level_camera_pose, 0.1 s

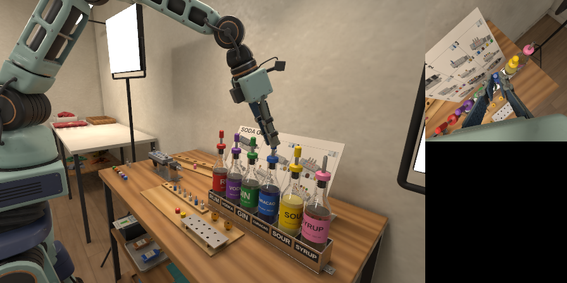R 158 126 553, 43 90 10, 23 0 -97, 14. Base. Camera 422, 0 24 97, 100 -1 0
R540532388543590510523500403014 B500500500

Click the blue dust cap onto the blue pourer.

R539533388543590510523500403040
